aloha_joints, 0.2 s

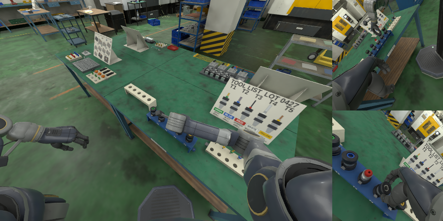R joints 32 51 -90 106 14 -108 98, 450 -120 145, 0 0 -100, 81 -59 0, 36, tips 15 21 124, 23 73 125, 6 72 125, -10 43 56, -22 41 51. L joints 94 61 -71 96 99 -101 -73, 340 374 225, 0 0 -100, -25 97 0, 40, tips 15 -19 124, 24 -74 125, 7 -74 125, -10 -40 66, -21 -39 60. Torso joints 706. Base. Camera 110 -6 713, 64 -6 -77, -9 -100 0
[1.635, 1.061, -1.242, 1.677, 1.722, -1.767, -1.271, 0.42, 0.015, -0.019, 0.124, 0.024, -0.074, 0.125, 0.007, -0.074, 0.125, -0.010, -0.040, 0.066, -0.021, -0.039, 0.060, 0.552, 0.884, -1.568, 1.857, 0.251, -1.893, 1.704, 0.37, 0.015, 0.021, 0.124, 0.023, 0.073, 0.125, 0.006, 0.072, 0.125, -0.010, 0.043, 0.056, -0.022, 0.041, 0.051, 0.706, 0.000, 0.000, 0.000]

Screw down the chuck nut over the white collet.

[1.635, 1.061, -1.242, 1.677, 1.722, -1.767, -1.271, 0.42, 0.015, -0.019, 0.124, 0.024, -0.074, 0.125, 0.007, -0.074, 0.125, -0.010, -0.041, 0.066, -0.021, -0.039, 0.059, 0.583, 0.893, -1.594, 1.878, 0.255, -1.847, 1.656, 0.42, 0.014, 0.018, 0.124, 0.023, 0.075, 0.125, 0.006, 0.075, 0.125, -0.010, 0.043, 0.056, -0.021, 0.041, 0.052, 0.706, 0.000, 0.000, 0.000]
